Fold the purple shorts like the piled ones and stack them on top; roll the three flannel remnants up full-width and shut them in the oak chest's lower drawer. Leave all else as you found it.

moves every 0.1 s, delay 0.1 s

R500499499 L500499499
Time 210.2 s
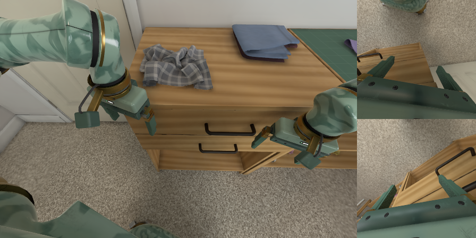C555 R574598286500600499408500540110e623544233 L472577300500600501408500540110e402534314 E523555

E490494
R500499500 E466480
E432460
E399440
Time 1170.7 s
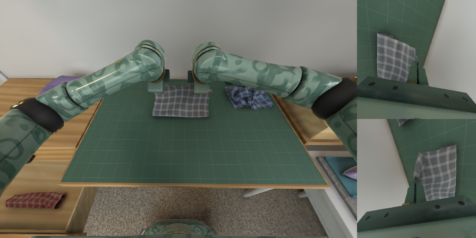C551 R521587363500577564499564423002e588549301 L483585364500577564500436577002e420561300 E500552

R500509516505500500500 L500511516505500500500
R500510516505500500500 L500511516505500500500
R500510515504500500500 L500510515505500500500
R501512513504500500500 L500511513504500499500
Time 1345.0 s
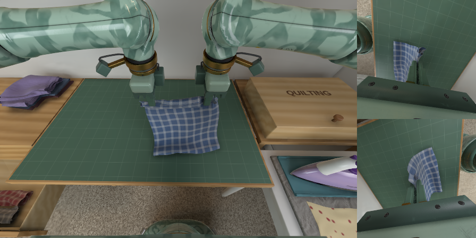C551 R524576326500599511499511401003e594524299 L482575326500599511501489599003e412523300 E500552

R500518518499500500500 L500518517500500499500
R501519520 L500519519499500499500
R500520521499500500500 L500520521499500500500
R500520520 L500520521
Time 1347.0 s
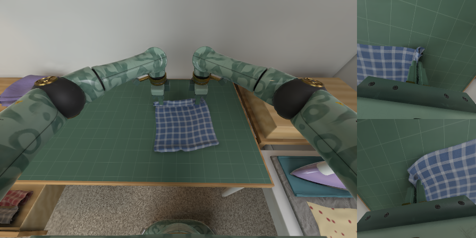C551 R524614364500600505500505400003e570552305 L482613364500600505501495600003e436551306 E500552

hold
hold
hold
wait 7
R501500498507500500500 L500500497507500500500
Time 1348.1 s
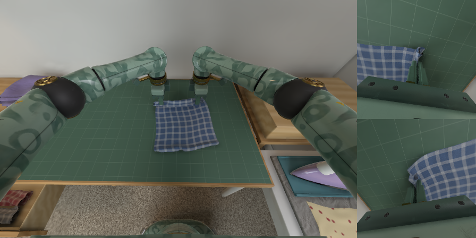C551 R524613364500600505499505400003e570552305 L482613364500600506501494600003e436551306 E500552

R501501497514500500500 L501501495514500500500
R501501495518500500500 L501501493517500499500
R501500495518500500500 L501500493517501499500
R501501495517500500500 L501500493517501500500
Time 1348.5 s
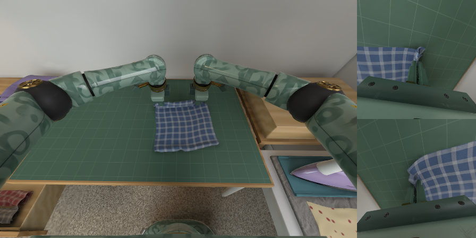C551 R524614363500597525499525403003e579553303 L482613362500597524500476597003e427552305 E500552

R501501495517500500500 L501500493518500500500
R501502494519500500500 L501501491519500500500
R501503494520500500500 L501503490519500500500
R501503493520500500500 L501503489520500500500
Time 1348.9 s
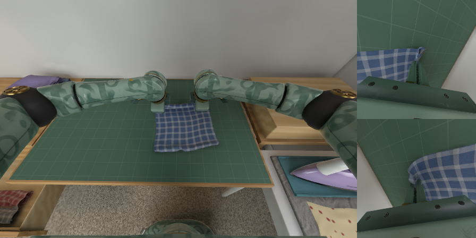C551 R525615360500587549499549413003e588556300 L483614359500587549501451587003e419554302 E500552

R502503494520500499500 L501503490520500500500
R501504494518500499500 L501504491519500500500
R501504495517500500500 L501505492517500500500
R501505496516500500500 L501505493516500500500
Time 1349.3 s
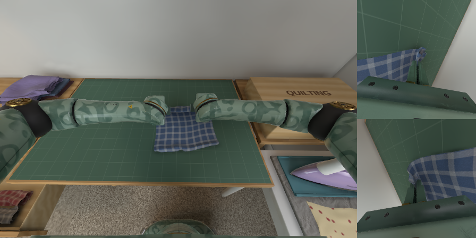C551 R525616358501571571500571429003e592562296 L483615355500570571501429570003e415561299 E500552

R501505496515500500500 L501504493515500500500
R500502497510500500500 L501502496510500500500
L500501498
R500499500
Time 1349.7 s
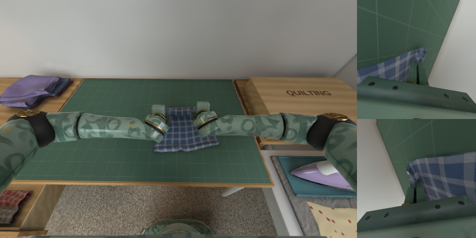C551 R525618357500557582499582443003e593568293 L483617353500557582500418557003e414567296 E500552

hold
hold
R500498501500500500506 L500497501500500500510
R500496502500500500514 L500496502500500500515
R500495503 L500495502
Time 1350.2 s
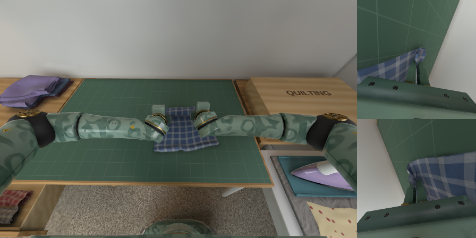C551 R525618357500557582499582443009e593568293 L483617354500557582500418557013e414567296 E500552

R500495503500500500509 L500495503500500500508
R500495503 L500495503
R500496501 L500496502
R500496496 L500496498
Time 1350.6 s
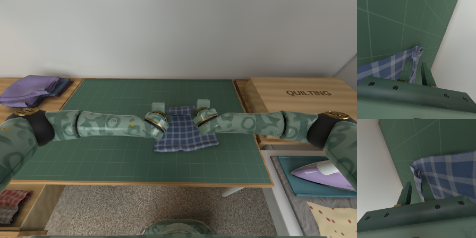C551 R525616358500557582499582443026e593567294 L483615355500558582500418558026e414566296 E500552

R501497490499500499500 L499496493499500500500
R500498486498500500500 L499497490498500500500
R500498485 L500498490
R500498486499500500500e502500499 L501498490499500500500
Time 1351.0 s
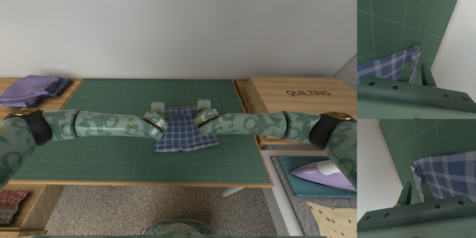C551 R525615355500559581500581441026e594567293 L483614353500559581500419559026e413566296 E500552

R500497487498500500503 L500498490498500500503
R500495490493501500500 L500496492494500500500
R500492494489501500500 L500493495489500500500e498487505
R499490496488500500500 L500491496487500500500e499483506
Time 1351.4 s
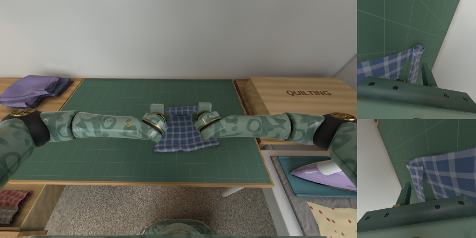C551 R525614350501562578499578438029e596567293 L483613349500562578500422562029e413566296 E500552

R499491496487499500503 L500491496487500500503
R500490495487500500500 L500491495487500500500
R500490494487500500500 L500491494487500500503
R501493487484500500500 L501493485485500500500
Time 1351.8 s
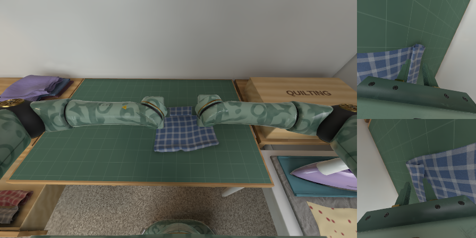C551 R525610348500576565499565424032e595561295 L483609347500576565500435576032e412559298 E500552

R502495479482500500505 L502495476482500500503
R504496475480500500500 L503496471480500501500
R504496474480500500503 L504496470480500501500
R504496474480500500500 L504496470479500500500
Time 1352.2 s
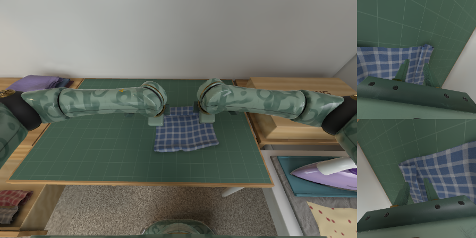C551 R526608341500589545500545411037e596556297 L484607339500589545501455589038e413554300 E500552

R503497475481500500500 L503497471481500500500
R502497484487500500500 L501497482488500500500
L500499493495499500503
L500500499
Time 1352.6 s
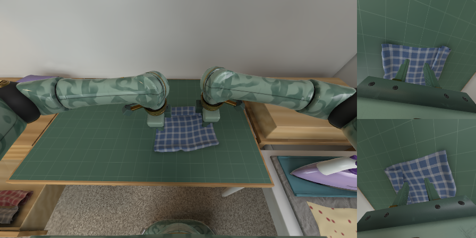C551 R527606332500598522500522402040e597551297 L485606328500598522501478598038e414550301 E500552

hold
hold
hold
R502503487496498500500 L502503487496498500500
R504506475492497500503 L504506474492497500503
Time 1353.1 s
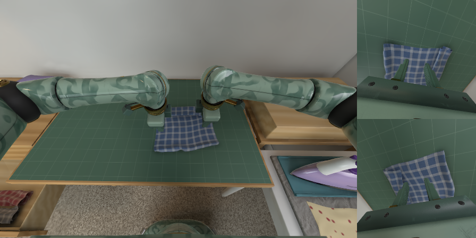C551 R527606332500598521500521402040e596551297 L485606328500598521500479598041e414550301 E500552

R505507468491496500500 L505506467491496500500
R505507468491495500500 L505506466490495500500
R504507468490495499500 L505506467490495500500
R505506471490496499500 L504506470491496500500
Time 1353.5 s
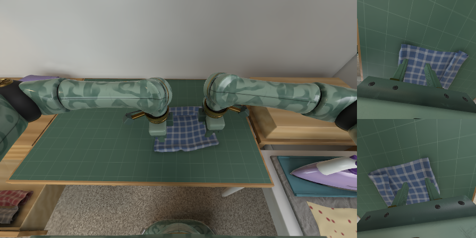C551 R529609320499600509505509401043e600552296 L487609316500600509495491599044e416550302 E500552

R503504482494497500500 L502504481494497499500
R501501493 L501501492
L500500499
hold
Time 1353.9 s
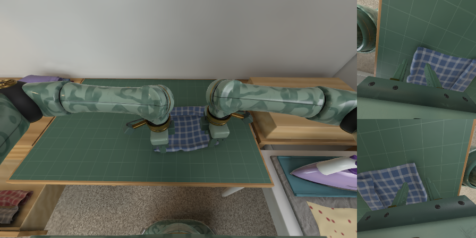C551 R530611312500600500510500400043e601552295 L488610308500600500490500600044e416550302 E500552

hold
hold
R500506500 L500506499
R500512500500500499497 L500512499500500500496
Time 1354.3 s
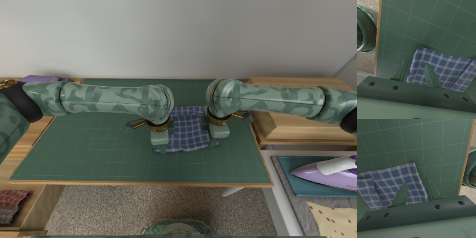C551 R530611312500600500510500400043e601552295 L488611308500600500490500600044e416550302 E500552

R500515501 L500516499
R500514501500500500500 L500516499
R500516500 L500515499
R500517500 L500514499
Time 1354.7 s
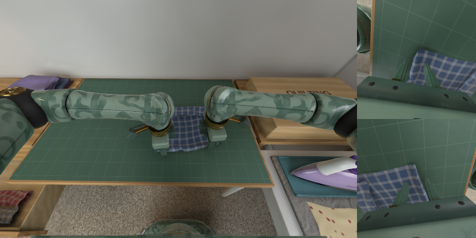C551 R531617313500600500510500400040e601556294 L488617308500600500490500600040e416555301 E500552

R500512500 L500509500
L500504500
R500501499
hold
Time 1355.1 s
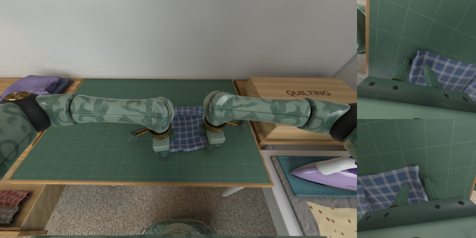C551 R531621313500600500510500400040e600559293 L488620308500600500490500600040e417557301 E500552

R500501499500500500492 L500501500500500500493
hold
hold
hold
R500501499499500500492 L500501499499500500492
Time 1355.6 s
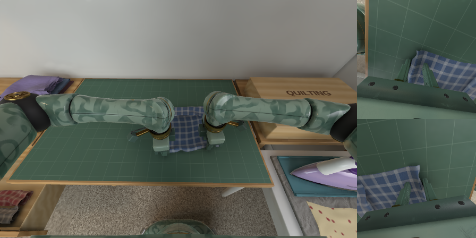C551 R531621313500600501510501400033e600559293 L488620308500600501490499600033e417557301 E500552

hold
R500501499499500500497 L500501498499500500497
hold
hold
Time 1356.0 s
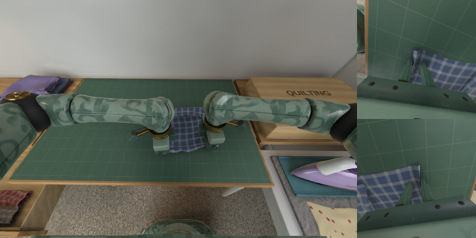C551 R531621313500600500510500400022e600559293 L488620308500600500490500600022e417557301 E500552

R500501498500500500492 L500501498500500500491
hold
L500501498499500500503
hold
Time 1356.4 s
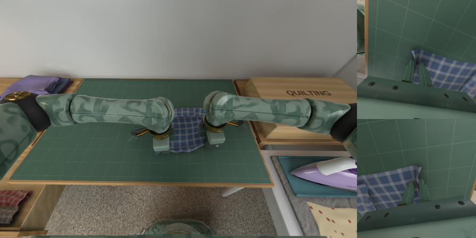C551 R531621313500600501510501400014e600559293 L488620308500600501490499600013e417557301 E500552

R500501499499500500494 L500501499499500500492
L500501500500500500493
hold
hold
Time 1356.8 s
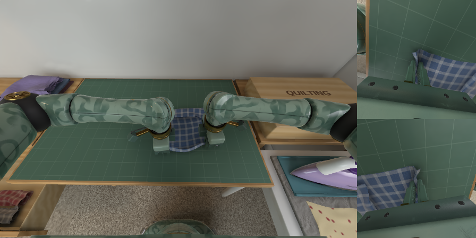C551 R530621313500600500510500400007e600559293 L488620308500600500490500600009e417557301 E500552

R500501500500500500495 L500501500500500500495
hold
hold
hold
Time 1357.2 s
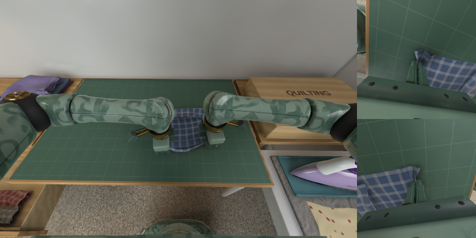C551 R530621313500600500510500400002e600559293 L488620308500600501490499600002e417557301 E500552

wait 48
R500494502501500500500 L500494502501500500500
R499487505502500500500 L499487505502500500500
R499482505503500500500 L499482506503500500500
R499481505504500500500 L499482505503500501500
R500482505504500500500 L500482505503500501500
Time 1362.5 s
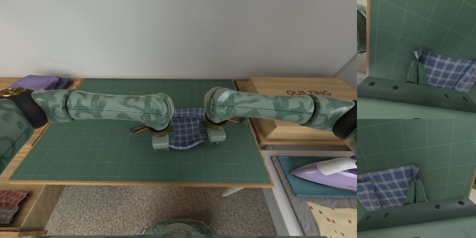C551 R530617314500600503510503401002e600556294 L488616309500600503490497599002e416554301 E500552

R500483506503500501500 L500482506503500500500
R499483508503500501500 L499483510504500500500
R498484512504500500500 L498484513504500501500
R498485514505500500500 L498485514505500501500
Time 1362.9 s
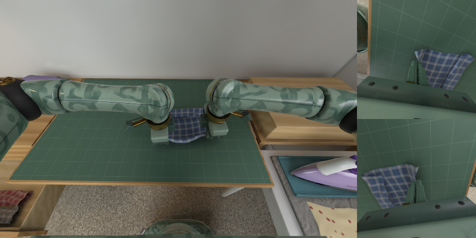C551 R530610317499600508510508401002e601552295 L488609313500600508490492599002e416548302 E500552

R499485514505500500500 L498484515505500501500e499493501
R499484514505500501500 L499484514505500500500
R498484514505500501500 L499484514505500500500
R498485514505500501500 L498484515505500501500
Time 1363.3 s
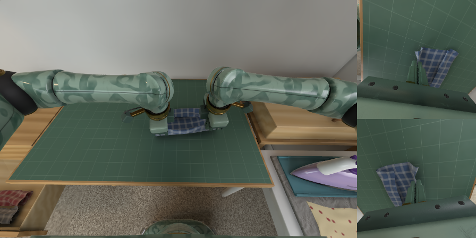C551 R529603323499599515510515402002e600548296 L487602319499599515490485598002e416545303 E500552

R499485514505500500500 L498485515505500501500
R499485514505500500500 L499485514505500500500
R498484514506500500500 L499484514505500500500
R498486516507500501500 L498485517507500501500
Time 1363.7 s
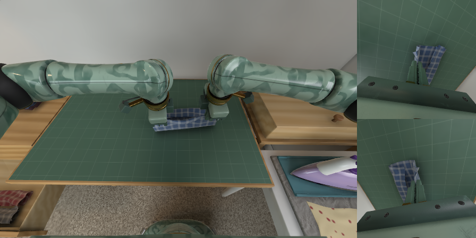C551 R529597329498598521510521403002e600545297 L487596325498598521491478597002e416541303 E500552

R498487519508500501500 L498487520508500501500
R498487521508500501500 L498488521508500501500
R498486521509500501500 L498487521509500501500
R498487521509500501500 L498487521509500501500
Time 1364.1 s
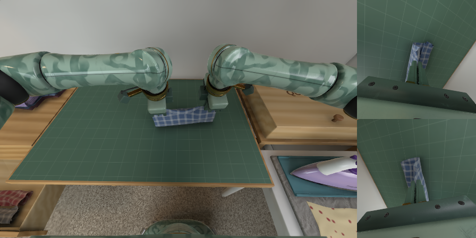C551 R528591337497595531509531406002e599544297 L486590333497595531491469595002e416538303 E500552

R498487521509500501500 L498487521509500501500
R498487521509500501500 L498487521509500501500
R498488519508500501500 L498488519508500500500
R499492511505500500500 L499492511505500500500
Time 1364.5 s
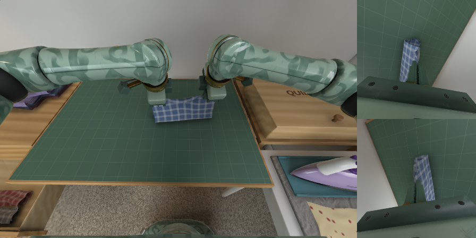C551 R527586346496590543509543410002e598543298 L485585342495590543491457590002e417536303 E500552

R500497504 L499496504
R500499500501500500500
hold
L500500499
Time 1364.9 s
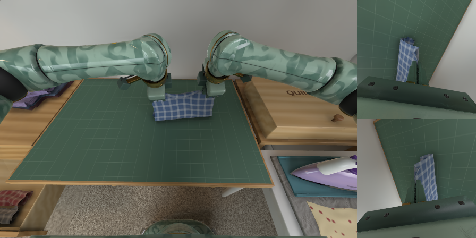C551 R527584349496588547509547412002e597543298 L485583345495588547491453588002e417536303 E500552

hold
hold
R499499507503500500500 L499499508503500500500
R499499515507500501500 L499499516507500501500
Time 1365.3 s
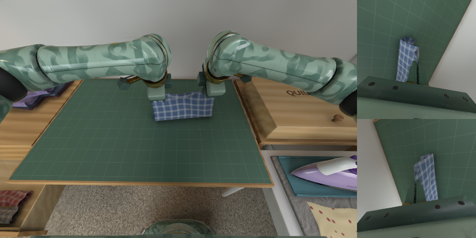C551 R527584349496588547509547412002e597543298 L485583345495588547491453588002e417536303 E500552

R498499519508500501500 L498500520508500501500
R498499518509500501500 L498500520508500501500
R498499518509500501500 L498498520509500501500
R498499517508500501500 L498499519508500501500
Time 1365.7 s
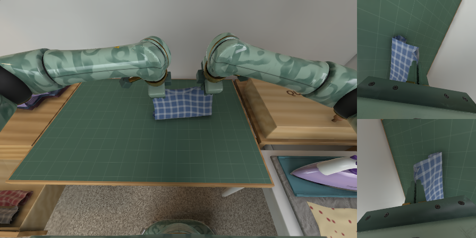C551 R526584356495583555508555417002e596546298 L484583353494583555492445583002e417539303 E500552

R499503517506500501500 L498504518506500500500
R499508516505500500500 L499508517505501500500
R499510515504500500500 L499510516504501500500
R498510515504500500500 L499510515503500500500
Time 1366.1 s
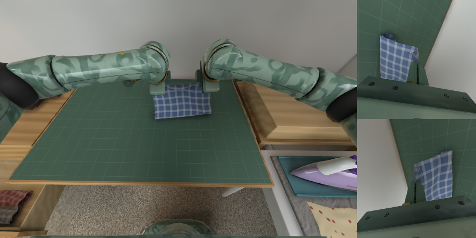C551 R526586364494578562508563422002e595549299 L483584361494578562492437577002e418542303 E500552

R498510515503500500500 L498510515503500500500
R499509515503500501500 L498510516504500500500
R499509515503500501500 L498510516504500500500
R498510514504500500500 L499510515503500501500
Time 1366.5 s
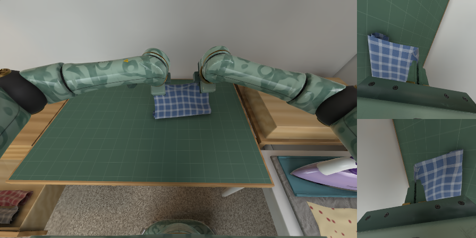C551 R525590370494575566507566425002e592552299 L482589368494575566493434575002e419546303 E500552

R498511512503500500500 L499512512503500500500
R499513510502500500500 L499513511
R500514509 L498513510502500500500
R499513509502500500500 L499513509
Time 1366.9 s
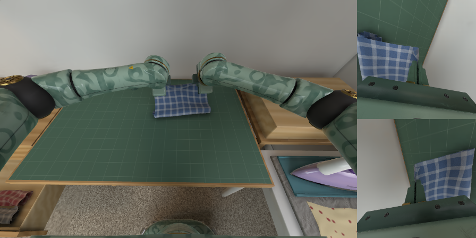C551 R524596376494573568507568427002e589556299 L482595373493573568493431572002e421549303 E500552

R499514508 L499514508
R499514508502500501500 L499514509502500500500
R499513509 L499514509
R499514509 L500514509
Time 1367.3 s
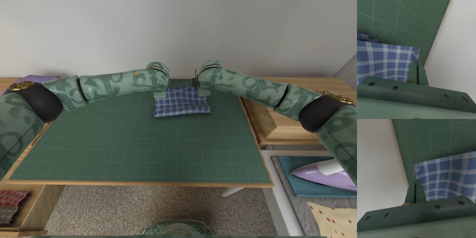C551 R524602380493571570507570429002e587559299 L481601378493572569493430571002e423553303 E500552

R499517507501500500500 L499517507
R500519505 L499520505501500500500
R500520504 L500521504
R500519504 L500520504
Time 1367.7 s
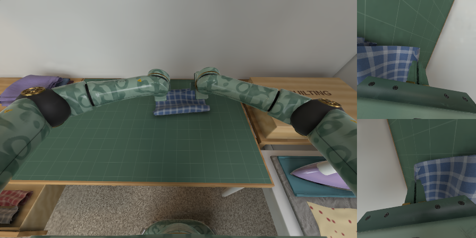C551 R523609383493571570507571430002e584562299 L481608381493571570493429570002e425557303 E500552

R500511503 L499512503
hold
R500499499 L500500499
hold
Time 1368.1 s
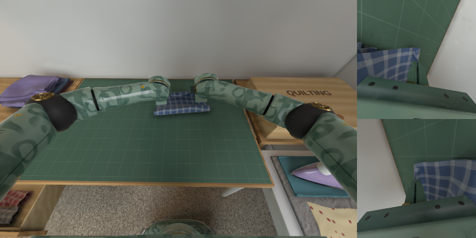C551 R524614384493571570507571430002e582565299 L481614382493571570493429570002e427560302 E500552

hold
R500499501500500500511 L500498501500500500511
R500499502500500500524 L500497502500500500524
R499498502 L500497503
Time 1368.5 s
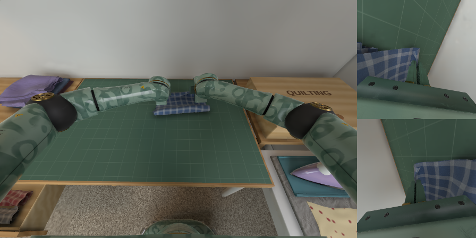C551 R524614384493571570507571430011e582565299 L481614382493571570493429570013e427560302 E500552

R499497502499500500503 L500497502499500500503
R500491501496500499500 L500492501496500500500
R500486500492500499503 L499486500492500499503
R500482499490500499500 L499483499490500499500
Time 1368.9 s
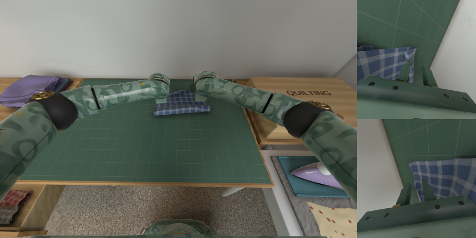C551 R523613385493572569507569428029e581563300 L481612383493572569493431572029e428558303 E500552

R500483497489500499503 L500483497489500499500
R500486490488500499500 L501487490488500499500
R501490483486500499500 L502490483487500499505
R502493479485500499500 L502492478486500499500
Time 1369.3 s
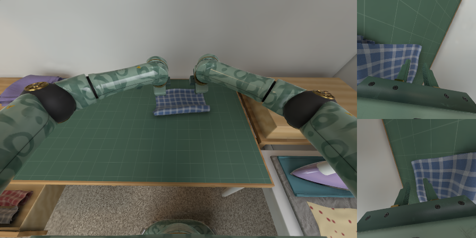C551 R523606384495582556508557418035e579557302 L481606382494582556492443582032e429553304 E500552

R502493479486500498505 L502492478485500498503
R502493479486500498500 L502493478485500498500
R502493479485500499500 L502494478486500499500
R502498478485500499500 L502498476486500499500
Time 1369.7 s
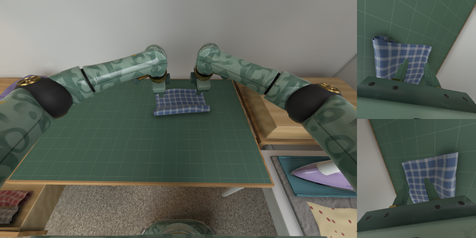C551 R524604375497592538509539408040e578553303 L482603373497592538491462592040e428550305 E500552

R502504476486500499503 L502504475485500499500
R502507475486500498500 L502508475485499499500e503497501
R503508475485500498500 L503508475485499499504
R503507475485500498500 L502506475486500499500
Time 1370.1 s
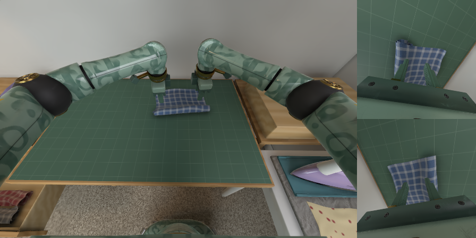C551 R525604366498598519510519402043e577552304 L483604363498598518490482598040e429549305 E500552

R502506476486500499500 L502506476487500498500
R501503485491500499500 L501504484491500499500
hold
hold
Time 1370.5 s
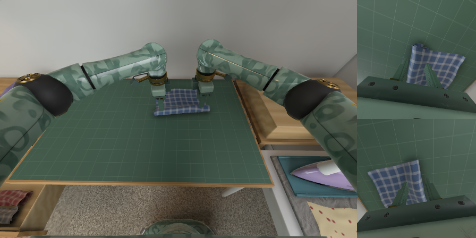C551 R526607357500600500510500400043e576552304 L484607354500600501490499600044e430549305 E500552

hold
hold
R500500499
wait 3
R500505499 L500506498500500500497
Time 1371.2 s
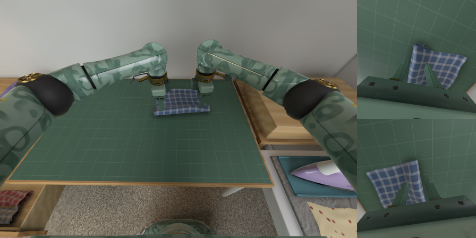C551 R526607357500600500510500400043e576552304 L484607354500600500490500600044e430549305 E500552

R500512499500500500497 L500512497500500500496
R500516498 L499516497
R500516498 L499515498
R500515499 L499516498
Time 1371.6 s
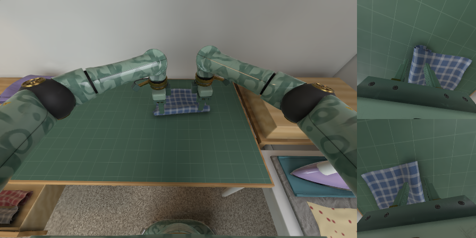C551 R526612356500600500510500400040e576554303 L484612353500600500490500600040e430551305 E500552

R500516499 L500516499
R500518499 L500517499
R500516500 L500516499
R500510500 L500510499
